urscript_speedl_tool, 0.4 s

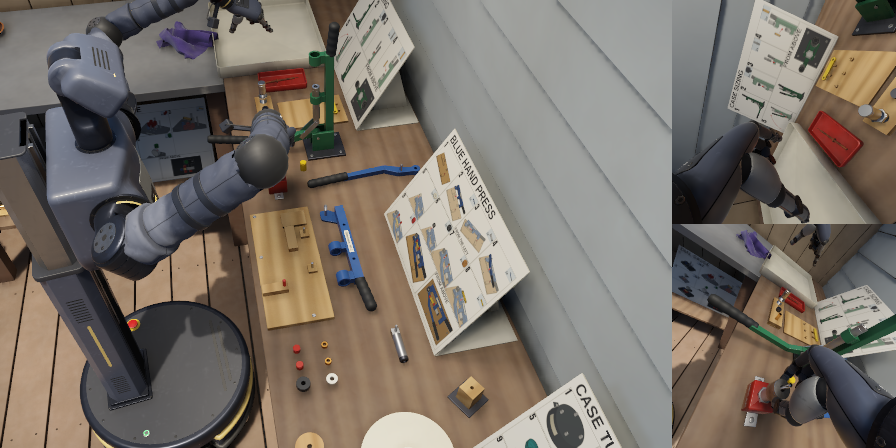R -150 1064 1155, 0 100 0, 8 0 100, 13, tips 14 28 124, 15 66 125, 7 45 63, -10 42 56, -22 42 51. L -242 978 1621, -2 89 45, -100 0 -5, 70, tips 15 12 123, 16 -102 125, 6 -43 75, -10 -40 66, -22 -39 59. Base. Camera 1172, 1 75 66, 100 -1 0

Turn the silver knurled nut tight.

speedl(in_tool([-0.002, -0.002, 0.002, 0.00, 0.00, 1.08]), a=5) # right
rq_move(255) # right
set_thumb([0.000, 0.000, 0.000]) # right
set_index([0.000, 0.000, 0.000]) # right
set_middle([0.000, 0.000, 0.000]) # right
set_ring([0.000, 0.000, 0.000]) # right
set_little([0.000, 0.000, 0.000]) # right
speedl(in_tool([0.000, 0.000, 0.000, 0.00, 0.00, 0.00]), a=5) # left
rq_move(69) # left
set_thumb([0.000, 0.000, 0.000]) # left
set_index([0.000, 0.000, 0.000]) # left
set_middle([0.000, 0.000, 0.000]) # left
set_ring([0.000, 0.000, 0.000]) # left
set_little([0.000, 0.000, 0.000]) # left
set_base([0.000, 0.000, 0.000])
